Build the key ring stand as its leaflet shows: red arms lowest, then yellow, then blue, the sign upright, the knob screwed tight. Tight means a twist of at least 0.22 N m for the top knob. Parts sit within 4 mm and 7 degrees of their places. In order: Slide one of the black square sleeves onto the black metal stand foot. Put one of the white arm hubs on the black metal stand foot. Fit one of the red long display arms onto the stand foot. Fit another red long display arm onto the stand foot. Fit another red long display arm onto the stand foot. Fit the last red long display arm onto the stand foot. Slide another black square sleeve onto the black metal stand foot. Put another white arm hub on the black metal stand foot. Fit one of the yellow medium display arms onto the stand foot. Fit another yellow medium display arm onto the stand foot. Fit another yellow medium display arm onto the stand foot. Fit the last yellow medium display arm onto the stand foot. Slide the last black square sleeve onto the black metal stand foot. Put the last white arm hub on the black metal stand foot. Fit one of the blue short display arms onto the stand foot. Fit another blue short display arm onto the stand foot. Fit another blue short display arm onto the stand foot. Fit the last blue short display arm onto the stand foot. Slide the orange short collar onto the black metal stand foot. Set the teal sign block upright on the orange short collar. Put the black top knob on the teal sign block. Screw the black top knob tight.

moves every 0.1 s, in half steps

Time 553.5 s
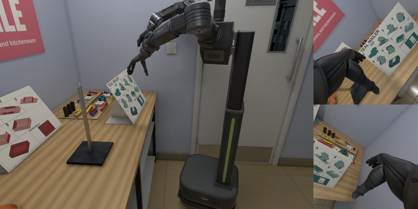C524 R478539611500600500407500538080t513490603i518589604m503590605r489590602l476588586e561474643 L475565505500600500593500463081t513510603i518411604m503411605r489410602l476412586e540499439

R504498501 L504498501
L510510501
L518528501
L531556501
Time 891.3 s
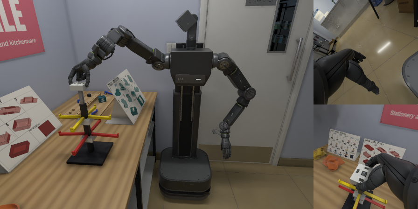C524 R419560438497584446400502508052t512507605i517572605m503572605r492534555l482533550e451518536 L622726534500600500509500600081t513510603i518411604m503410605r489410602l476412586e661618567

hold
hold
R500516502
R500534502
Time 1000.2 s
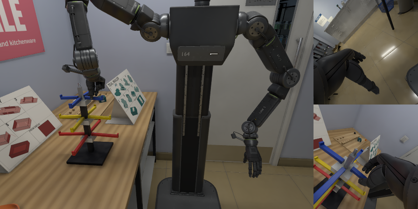C524 R432570437485599505501495600022t513521605i518556606m505556605r492534555l482533550e433467449 L613671434500600500509500600081t513510603i518411604m503410605r489410602l476412586e652563467

R506460500i502501500
R506472502
hold
hold
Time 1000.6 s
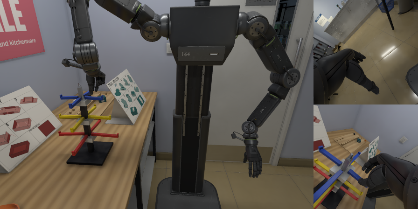C524 R433566437485599505501495600023t513521605i520557606m505557605r492534555l482533550e434464451 L613671434500600500509500600081t513510603i518411604m503410605r489410602l476412586e653563467

hold
R500498500
hold
R500496504t500498500i500502500m500503500
R498488516504500504500t500494500i500506500m500507500
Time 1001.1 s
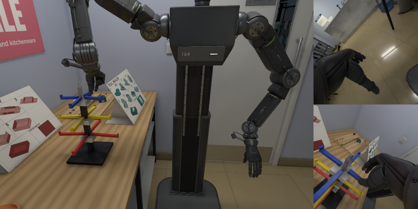C524 R433566437485599505501495600024t513521605i520557606m505557605r492534555l482533550e435464452 L613671434500600500509500600081t513510603i518411604m503410605r489410602l476412586e653563467

R494478530510502508500i500506500
R494478546514502512500
R496486562518502514500e516482492
R502506580518500516500e510494482
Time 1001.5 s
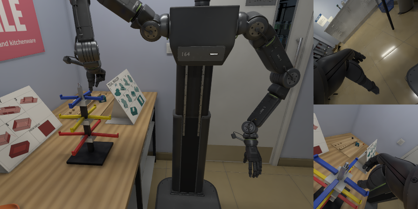C524 R432563443480597511503489599035t513515605i520563606m505564605r492534555l482533550e436461452 L613671434500600500509500600081t513510603i518411604m503410605r489410602l476412586e653563467

R506528596520500516500e500512474
R506546610518500514500e488530474
R502556618514500512500e478544476
R494558624510498508500e474546486
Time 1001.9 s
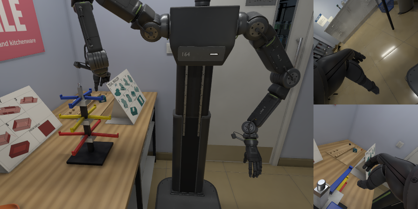C524 R432569459472594521504480598036t513515605i520563606m505564605r492534555l482533550e435464448 L614671434500600500509500600081t513510603i518411604m503410605r489410602l476412586e653563467

R484554628506498506500e474544494
R470540632502496502500
R456524632498496500500
R442506630494496498500
